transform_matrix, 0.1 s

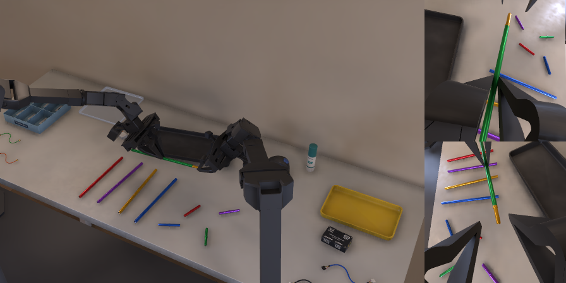R 430 -109 110, -7 59 -81, 100 10 -1, 42. L 421 34 93, 4 -58 -81, -100 -9 2, 8. Camera -547 -661 1144, 67 36 -65, 47 -88 -1
right matrix: -0.069 0.995 -0.067 0.430 0.803 0.095 0.588 -0.109 0.592 -0.013 -0.806 0.110; gripper: 0.042
left matrix: 0.078 -0.996 0.038 0.421 -0.807 -0.085 -0.584 0.034 0.585 0.015 -0.811 0.093; gripper: 0.008

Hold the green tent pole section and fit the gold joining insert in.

right matrix: -0.068 0.996 -0.059 0.422 0.803 0.090 0.589 -0.141 0.592 -0.007 -0.806 0.131; gripper: 0.045
left matrix: 0.093 -0.995 0.042 0.439 -0.813 -0.100 -0.574 0.032 0.575 0.019 -0.818 0.092; gripper: 0.003
